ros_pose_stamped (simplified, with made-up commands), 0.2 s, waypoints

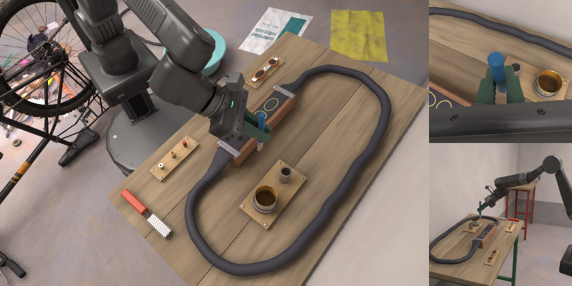R 756 125 964, 56 53 -64, 68 -73 0, 12. Camera 995 -108 1462, -48 23 -84, 57 82 -11
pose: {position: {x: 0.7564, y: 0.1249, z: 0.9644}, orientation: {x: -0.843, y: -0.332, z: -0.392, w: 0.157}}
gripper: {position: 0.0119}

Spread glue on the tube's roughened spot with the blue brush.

pose: {position: {x: 0.7232, y: 0.1420, z: 0.9614}, orientation: {x: -0.843, y: -0.333, z: -0.391, w: 0.158}}
gripper: {position: 0.0002}
